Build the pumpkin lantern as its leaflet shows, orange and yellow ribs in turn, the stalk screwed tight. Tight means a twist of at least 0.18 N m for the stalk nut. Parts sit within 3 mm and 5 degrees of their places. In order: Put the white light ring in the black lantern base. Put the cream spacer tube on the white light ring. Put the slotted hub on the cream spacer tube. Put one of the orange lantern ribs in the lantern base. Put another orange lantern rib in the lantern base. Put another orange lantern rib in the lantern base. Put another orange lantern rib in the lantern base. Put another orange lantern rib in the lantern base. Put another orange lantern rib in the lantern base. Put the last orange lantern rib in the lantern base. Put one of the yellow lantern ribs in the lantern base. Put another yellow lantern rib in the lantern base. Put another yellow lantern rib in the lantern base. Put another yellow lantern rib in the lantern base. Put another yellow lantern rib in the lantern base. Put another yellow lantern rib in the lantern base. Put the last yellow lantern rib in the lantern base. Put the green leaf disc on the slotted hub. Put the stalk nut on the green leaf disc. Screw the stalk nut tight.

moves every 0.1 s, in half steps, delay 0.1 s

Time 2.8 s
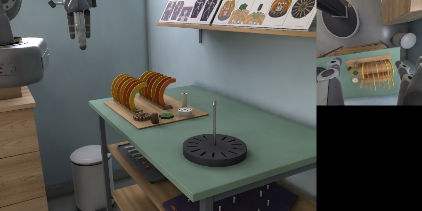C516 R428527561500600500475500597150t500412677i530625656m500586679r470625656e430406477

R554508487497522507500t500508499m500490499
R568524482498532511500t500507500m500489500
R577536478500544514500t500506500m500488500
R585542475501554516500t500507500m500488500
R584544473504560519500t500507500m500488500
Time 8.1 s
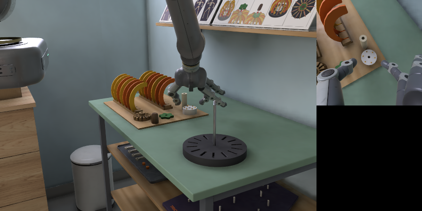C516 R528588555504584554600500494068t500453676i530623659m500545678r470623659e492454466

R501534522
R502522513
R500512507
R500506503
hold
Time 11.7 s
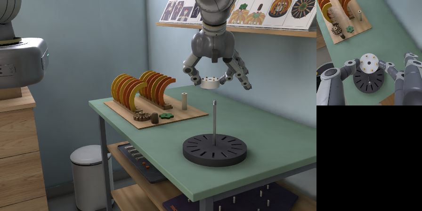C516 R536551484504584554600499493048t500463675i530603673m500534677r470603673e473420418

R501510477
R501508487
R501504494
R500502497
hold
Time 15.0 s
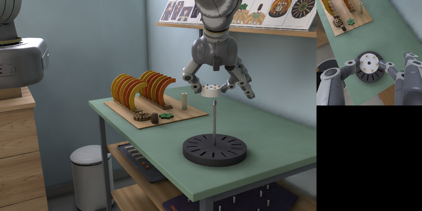C516 R534554474504584554600500493048t500463675i530603673m500534677r470603673e472420413

R488498521
R495500511
R496500505
hold
hold
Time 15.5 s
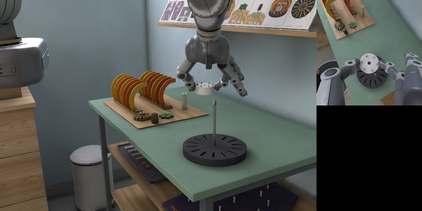C516 R531554480504584554600500493048t500463675i530603673m500534677r470603673e472419415

hold
hold
hold
R508500487502500499500
R518502473
R520502466
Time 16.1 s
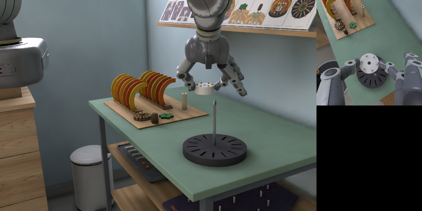C516 R532553479504584554600499494048t500463675i530603673m500534677r470603673e472420414

R518502470
R514502478
R512504482
R509506484
R505506489
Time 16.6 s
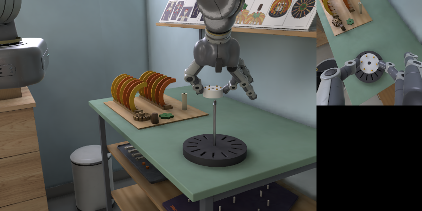C516 R536555471504584555600499494048t500463675i530603673m500534677r470603673e473422411

R504506495
R502508499
hold
R500502500
R501500502
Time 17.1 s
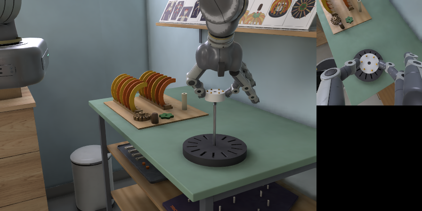C516 R537556470504584555600499494048t500463675i530603673m500534677r470603673e474423410

hold
R498500501
R497500500
R498500497
hold
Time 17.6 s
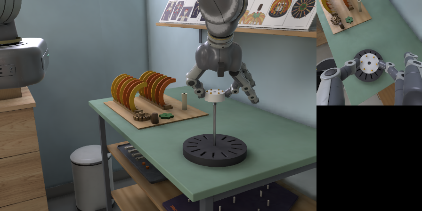C516 R537556470504584555600499494048t500463675i530603673m500534677r470603673e474423410

R500500497
R502502499
R503502500
hold
R501500502
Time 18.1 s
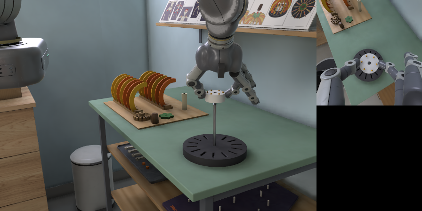C516 R537557470504584555600499493048t500463675i530603673m500534677r470603673e474423410

R501500502
R500500503
hold
R497502502
R497502500
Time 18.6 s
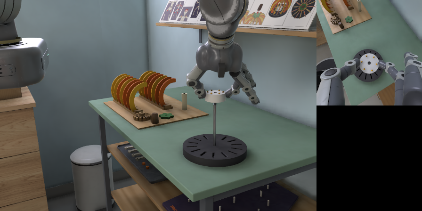C516 R537557470504584555600499493048t500463675i530603673m500534677r470603673e474423410

hold
R499502498
R500504500
R501506502
hold
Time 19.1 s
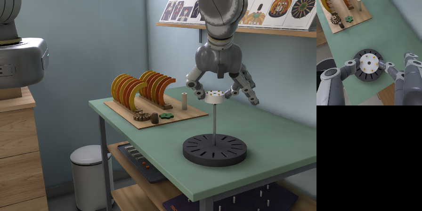C516 R537557470504584555600499493048t500463675i530603673m500534677r470603673e475424410

R500502500
R500502500
hold
hold
hold
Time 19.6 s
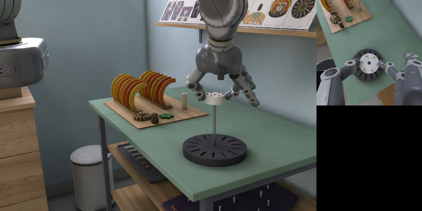C516 R537558470504584555600499494048t500463675i530603673m500534677r470603673e475424410

R500520500
R500546500
R501572502
R501590502
R500594500
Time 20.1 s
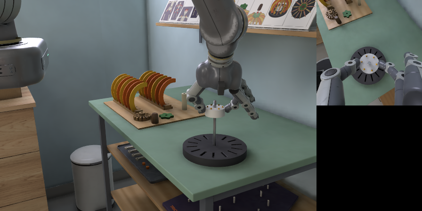C516 R537570470504584555600500494048t500463675i530603673m500534677r470603673e480431408

R500586500
R500568500
R500548500
R500530500
R500518500
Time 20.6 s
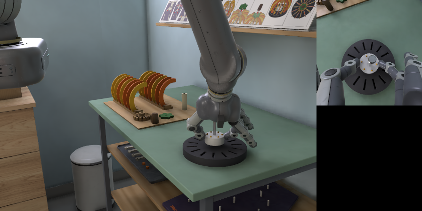C516 R537590470504583555600499494048t500463675i530603673m500534677r470603673e490448403

hold
hold
hold
Rt500514497m500479495
Rt500499500m500499500
R500490493t500498500m500501500
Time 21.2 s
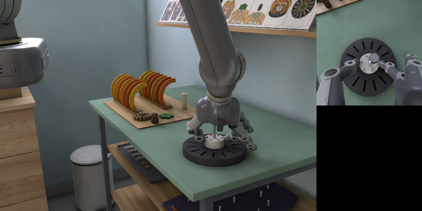C516 R537591470504584555600499494048t500463675i530603673m500534677r470603673e490449403

R500478486t500498500m500502500
R499470481t500497500m500503500
R497472482t500492500i500506496m500508500r500506496
R499484488i500511492m500508500r500511492
Ri500515489r500515489
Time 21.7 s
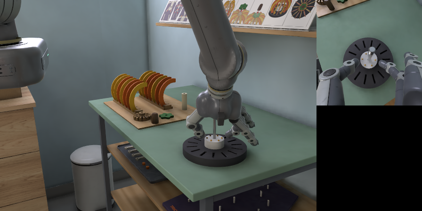C516 R537584466505584555600499493061t500456675i530606671m500541678r470606671e487444402

Ri500513490r500513490
Ri500511492r500511492
R500498500t500504500i500507494m500496500r500507494
R501488494t500512501m500488501
R501478492i500502498
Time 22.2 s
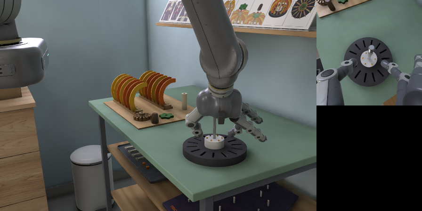C516 R537584466504584555600499494065t500455675i530623658m500543678r470623658e486443402

R499470506497500500500t500512500m500488500r500501499
R499468530t500504499m500494499r500500501
R496468564496500501500t500512497i500495504m500482495r500495504
R493472591493500500500t500503499i500500501m500496499r500499500
R491476609490500500500t500511498i500496503m500485496r500498502
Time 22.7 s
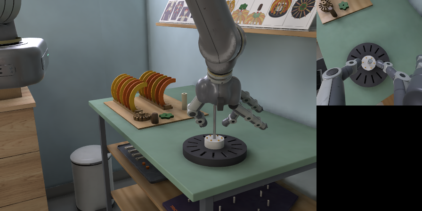C516 R537576474504585552600499493030t500470675i530622659m500523676r470621661e485435413

R488478616488500501500t500499501i500503498m500507502r500505496
R484482616487500502500
R484484614486500500500r500504496
R483484615487498499500m500504501r500503497e483488608
R480486614487498499500r500503497e484496589
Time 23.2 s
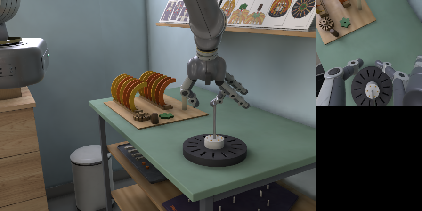C516 R534571502503590543600500493033t500471675i530625657m500527677r470622659e483429439

R480488611486500500500r500505496e482502593
R482490613486500500500
R481492616487500499500r500502498
R479492617488500501500
R479492617488500501500
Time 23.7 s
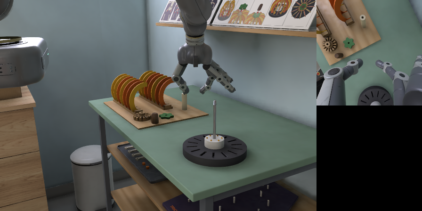C516 R528569534502595532600500494035t500470675i530625657m500528678r470625657e477430467

R481494616490500500500
R483498605492500499500
R488502587494500499500
R493512563497500500500
R497522541
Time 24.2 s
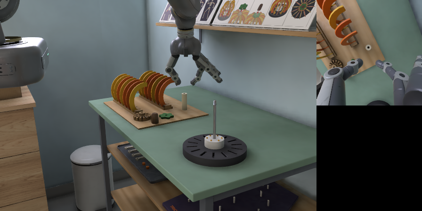C516 R524568563501597523600500494035t500470675i530625657m500528678r470625657e469440491

R497526524
R501524512
R501516504
R501508502
R500504500
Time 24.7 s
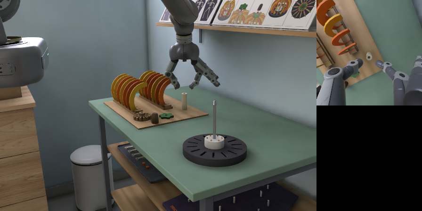C516 R523574570501597523600500494035t500470675i530625657m500528678r470625657e469447496

hold
hold
hold
hold
R500516503
R499534506497500500500
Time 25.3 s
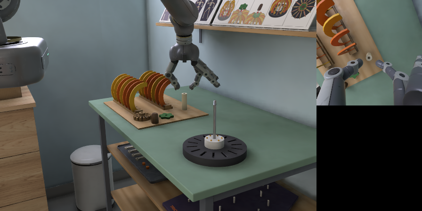C516 R524574570501597523600500494035t500470675i530625657m500528678r470625657e469447496

R499542508
R501538509
R501528504
R502514503
R500504503
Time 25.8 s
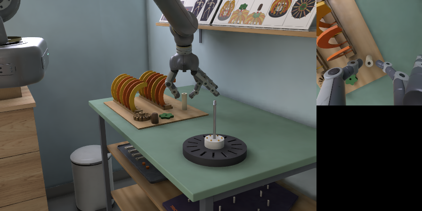C516 R524584572501598522600500494035t500470675i530625657m500528678r470625657e470455499

hold
R499500498
hold
Rt500503500m500497500
Rm500496500
Rt500504500m500496500
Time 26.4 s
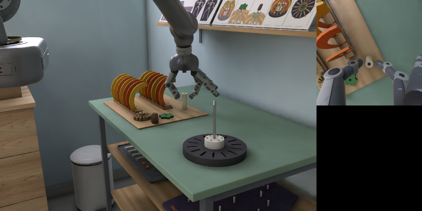C516 R523584572502598522600500494033t500471675i530625657m500527678r470625657e470455499

Rt500504500m500496500
Rm500496501
Rt500503501m500496501
Rt500503501m500495500
Rt500504501m500494500
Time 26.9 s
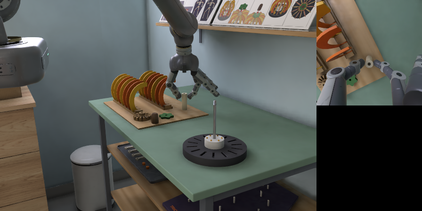C516 R523584572502598522600500494022t500476676i530625657m500521679r470625657e470455499

Rt500505500m500494500
R500498500t500504498m500493497
R500488500t500514494i500497503m500478490r500495504
R499476498t500523489i500493506m500466481r500493506
R499464496t500526488i500491508m500463479r500492506
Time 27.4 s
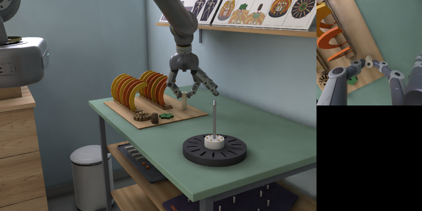C516 R523583572502598522600500494015t500479676i530623658m500517678r470622659e470455499

R499458488i500492506m500462479r500492506
R499452464i500492506r500492506
R500446437i500493505r500492505
R501444411r500492505
R501446394r500492505
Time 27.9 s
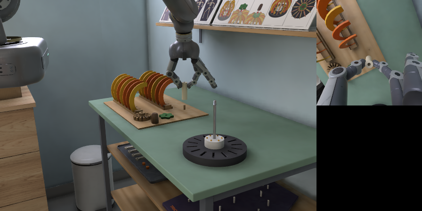C516 R523568559502597522600499494013t500480675i530607671m500517677r470608669e468438489

R500450385i500501499r500492505
R501454382r500492505
R499456381r500493504
R501458382
R499458381
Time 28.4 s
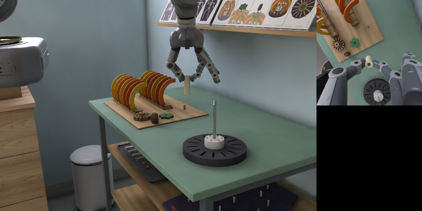C516 R523557530503597522600499494013t500480675i530603673m500517677r470598675e466422472

R501460380
R504460380
R504462380
R507464381
R508466382
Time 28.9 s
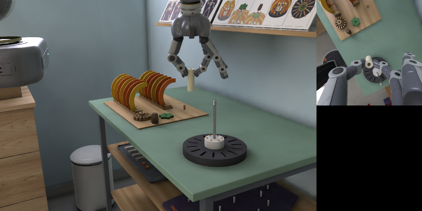C516 R523546497502597522600499494013t500480675i530603674m500517677r470597676e459410452

R513472393
R516480408
R522492431
R527504452
R526510474
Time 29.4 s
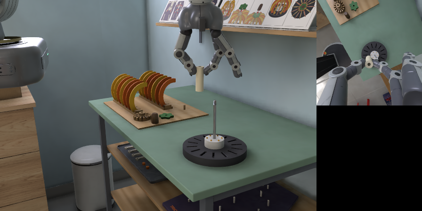C516 R528540472502597522600499494013t500480675i530603674m500517677r470597676e455405440

R521512492
R513508501
R507504503
R503502500
hold
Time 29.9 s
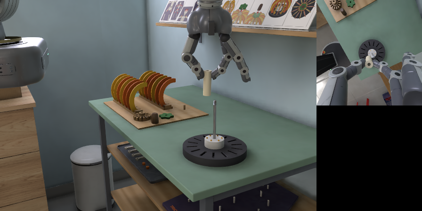C516 R532543470501598522600500494013t500480675i530603674m500517677r470597676e460408439

hold
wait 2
R510500500499500498500
R518502502498500497500
R521504502498500497500
R517504500498500497500
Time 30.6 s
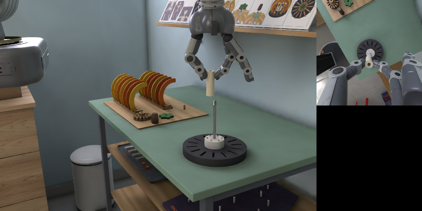C516 R535543471503598521600498494013t500480675i530603674m500517677r470597676e461409440

R512506499
R507508500
R504510499
R503510500
R500510500
